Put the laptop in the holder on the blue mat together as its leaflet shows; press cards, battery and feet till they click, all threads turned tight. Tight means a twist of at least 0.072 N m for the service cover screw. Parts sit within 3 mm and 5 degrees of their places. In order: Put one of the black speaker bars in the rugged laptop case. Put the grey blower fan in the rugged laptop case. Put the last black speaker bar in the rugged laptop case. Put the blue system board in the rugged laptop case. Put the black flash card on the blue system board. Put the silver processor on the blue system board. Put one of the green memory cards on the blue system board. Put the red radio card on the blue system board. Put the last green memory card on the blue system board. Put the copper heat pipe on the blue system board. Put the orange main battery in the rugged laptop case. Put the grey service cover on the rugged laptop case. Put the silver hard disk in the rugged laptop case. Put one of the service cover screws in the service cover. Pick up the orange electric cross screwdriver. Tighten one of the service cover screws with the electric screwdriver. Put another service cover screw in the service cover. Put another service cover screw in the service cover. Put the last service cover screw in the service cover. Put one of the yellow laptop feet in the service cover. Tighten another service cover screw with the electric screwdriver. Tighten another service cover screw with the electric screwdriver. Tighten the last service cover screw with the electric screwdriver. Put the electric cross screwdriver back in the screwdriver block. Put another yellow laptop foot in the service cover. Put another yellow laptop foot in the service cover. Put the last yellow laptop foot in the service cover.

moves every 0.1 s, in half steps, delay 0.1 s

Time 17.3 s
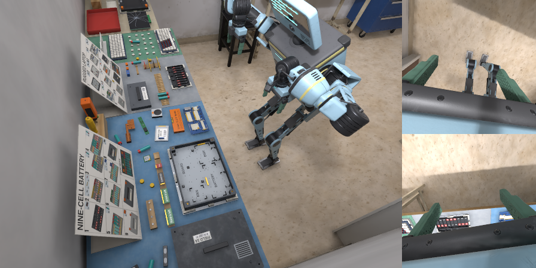C554 R558682534500600500540499408110e553648608 L597699443501600500461500592110e647658386

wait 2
R500502500 L500502500
Re499494502 Le500494500
hold
Re501488503 Le503488499
Re500486504 Le503486499
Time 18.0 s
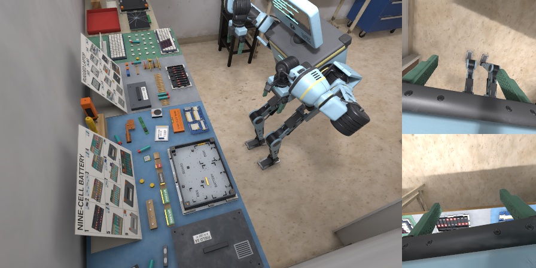C554 R558682534500600499540499408110e553647608 L597699443501600500461500592110e647657386

Re500482504 Le503482499
R500504500e500482504 L500504500e503482499
Re500480504 Le503480499
Re500478504 Le503478499
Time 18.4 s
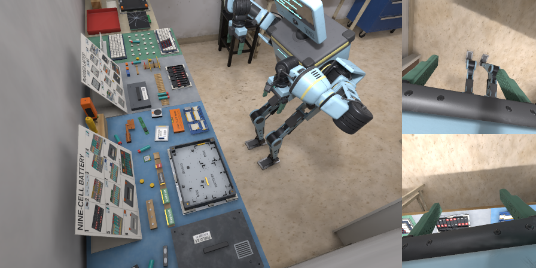C554 R558682534500600500540499408110e554643609 L597700443501600500461501592110e648653386

Re500476504 Le503476499
Re502472505 Le504474502
R502502501e502472505 Le504474502
Re503472503 L500502500e504472502
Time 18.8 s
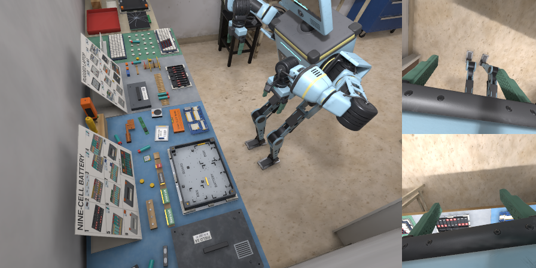C554 R558682534500600500540499408110e554637610 L597700443501600500461501592110e649648386

Re505470504 Le503470503
Re504474502 Le503474503
Re504474502 Le503474503
Re506472502 L498498499e504472506
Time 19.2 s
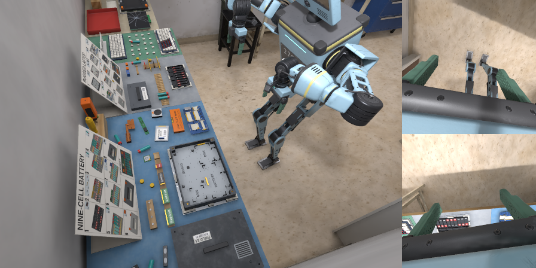C554 R558683534500600500540500408110e554631611 L597700443501600500461501592110e649642386

Re508468501 Le503470508
R499500502e508470501 Le505470509
R501500503e511470500 L502500501e507470509
Re513464499 Le508464512
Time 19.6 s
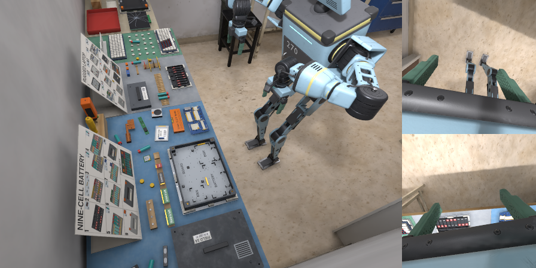C554 R558683534500600500540500408110e556625611 L597700443501600500461501592110e650636388

R500500500e514466497 L500500500e507466514
R500500500e512474497 L500500500e505476513
R500498500500498500500e512482498 L498498499e507482509
Re507488499 Le504488506
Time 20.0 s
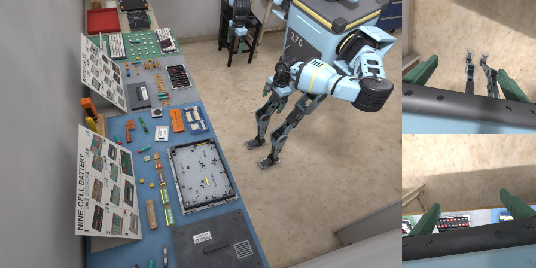C554 R558682534500600500540500408110e559618610 L597700443501600500461501592110e652628391

R500496500 L500496500
hold
hold
hold
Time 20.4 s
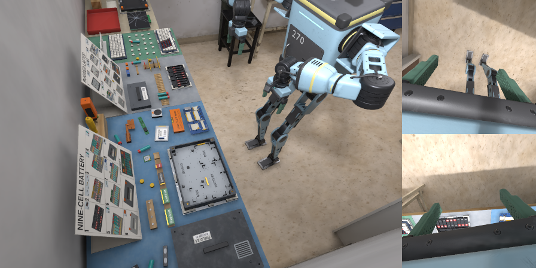C554 R558683534501600500541500409110e560616610 L597700443501600500461501592110e652627392

hold
hold
R518530499500528500480 L511514516500526500480
R537562501500554500500 L521532531500552500500e491510507
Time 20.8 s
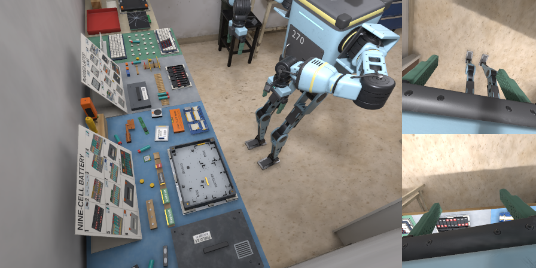C554 R558683534500600500538500407110e560616610 L597700444501600500463501593110e652627392

R543576501500562500500 L526540535499562502500e488512508
R542572499499564502500 L526536535499564502500e486512507
R546578500500564500500 L530542537500564500500e482520507
R542570499497564501500 L526536535500562500500e482516507
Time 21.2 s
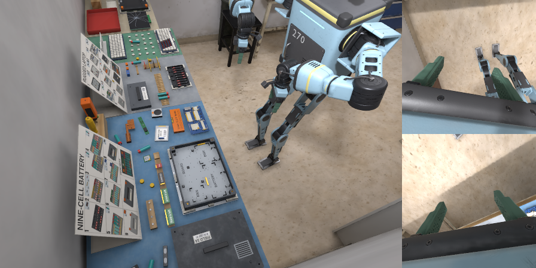C554 R568700534500600500491500400090e558621607 L603709452500600499510500599090e649630393

R541570500497562501500 L525536533500560500500e481516509
R539568501500558500500 L522534534500556500500e478516510
R529550499500544500500 L518526525500542500500e483512508
R520530500500528500500 L513516516500528500500
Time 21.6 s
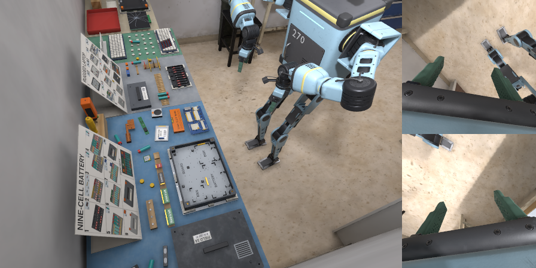C554 R576715534500600500448500414090e555630602 L609717459500600500552500585090e645634395

R509514500500514500500 L506508507502514501500
hold
hold
L500498500
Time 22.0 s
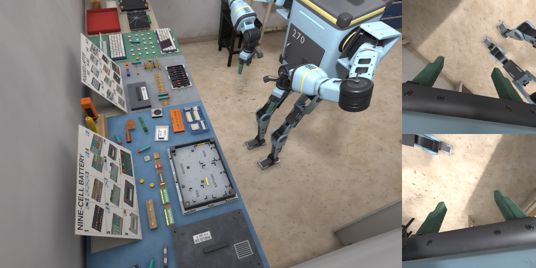C554 R578718533500600500441500420090e555633600 L610718460500600501560500580090e643635396

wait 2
E500506
E500522
E500536
E499536
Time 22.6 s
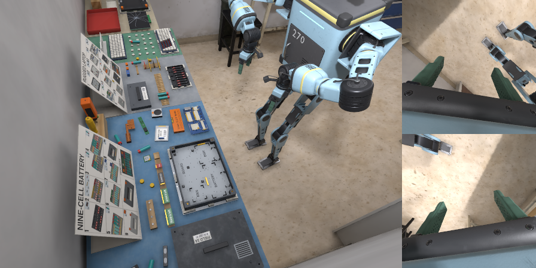C554 R578718533500600500441500419090e555633600 L610718461500600501559500580090e644635396

hold
hold
hold
hold
